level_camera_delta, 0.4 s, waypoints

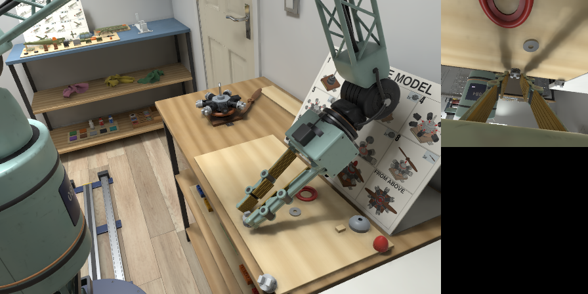R 25 511 546, -74 61 -28, 35 0 -94, 36. Camera 1353, -5 53 84, 100 9 0

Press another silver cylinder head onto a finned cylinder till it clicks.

R497505499500500499500
